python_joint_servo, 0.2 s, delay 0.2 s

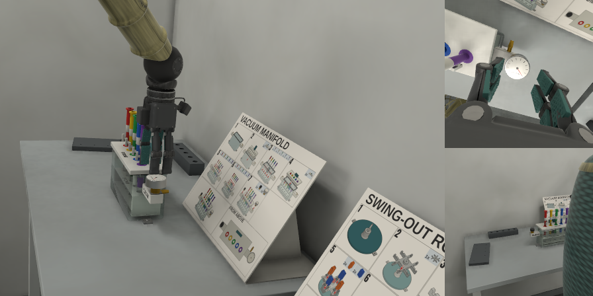R joints 152 43 4 116 -58 -49 32, 625 -430 179, 0 0 -100, -8 -100 0, 60. Torso joints 697. Camera 124 -1520 576, 51 82 -28, 86 -50 10
arm.servo_j([2.654, 0.750, 0.072, 2.025, -1.013, -0.848, 0.563])
arm.gripper.move(0.060)
torso.move(0.697)

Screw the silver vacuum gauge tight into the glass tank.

arm.servo_j([2.888, 0.804, -0.070, 2.132, -1.026, -0.919, 0.527])
arm.gripper.move(0.085)
